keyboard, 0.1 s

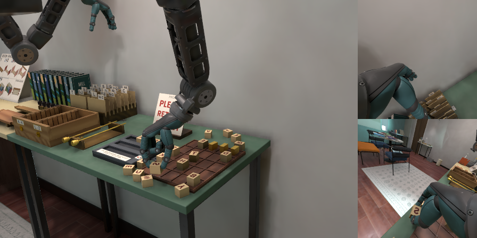R -80 364 754, -7 97 -25, -96 1 29, 12, tips 15 28 124, 16 67 125, 7 44 67, -10 40 59. L -320 24 1380, 0 100 0, -63 0 -78, 96, tips 15 12 123, 21 -106 124, 4 -106 125, -13 -107 122. Camera 1235, -2 31 95, 100 6 0

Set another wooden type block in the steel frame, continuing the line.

R> a6 w18 e7 x12 ring 0 1 -1
